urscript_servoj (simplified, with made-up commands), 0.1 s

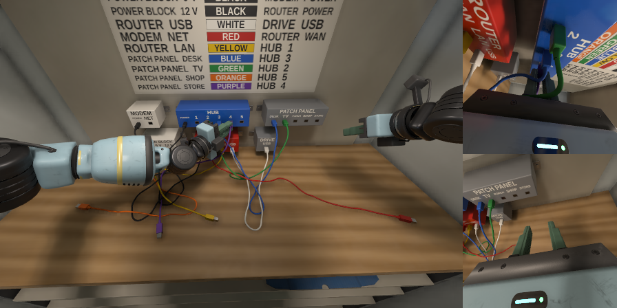R joints 148 70 -118 116 65 -51 52, 585 -350 223, 77 8 -64, 9 -100 -1, 34. L joints 115 27 -111 91 142 34 43, 683 10 180, 79 -61 3, -1 3 100, 12. Torso joints 427. Base. Head 0 40. Camera 186 0 476, 77 0 -64, 0 -100 0
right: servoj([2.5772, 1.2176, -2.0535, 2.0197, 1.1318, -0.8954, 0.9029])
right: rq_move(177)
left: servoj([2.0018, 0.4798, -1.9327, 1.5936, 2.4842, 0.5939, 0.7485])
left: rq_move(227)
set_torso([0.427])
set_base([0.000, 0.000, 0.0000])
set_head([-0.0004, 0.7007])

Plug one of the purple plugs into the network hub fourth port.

right: servoj([2.5767, 1.2138, -2.0532, 2.0156, 1.1335, -0.8946, 0.9023])
left: servoj([2.0004, 0.4833, -1.9327, 1.5827, 2.4848, 0.5716, 0.7578])
left: rq_move(255)
set_base([0.000, 0.000, 0.0003])
